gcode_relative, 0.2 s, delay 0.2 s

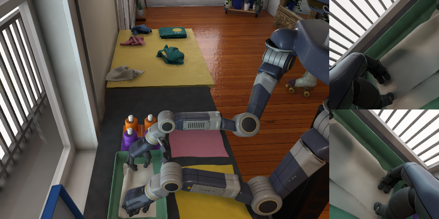R 646 -9 21, 0 0 -100, 99 16 0, 25, tips 15 26 124, 24 66 126, 7 66 125, -10 40 66, -22 39 59. L 645 188 21, 0 0 -100, -99 14 0, 24, tips 15 -27 124, 24 -66 126, 6 -66 125, -10 -40 66, -21 -39 60. Base. Camera 579 713 848, -4 -80 -60, -100 5 0

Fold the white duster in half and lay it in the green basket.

T1 G91 G1 X-0.6 Y0.3 Z3.5 A0.0 B0.0 C0.0 S25.4
T1 M100 (thumb) -0.4 -1.1 0.5
T1 M100 (index) 0.0 0.9 0.0
T1 M100 (middle) 0.1 1.1 0.4
T2 G91 G1 X-0.6 Y-0.1 Z1.2 A0.0 B0.0 C0.0 S24.9
T2 M100 (thumb) 0.0 1.0 0.0
T2 M100 (middle) 0.0 -0.9 0.0
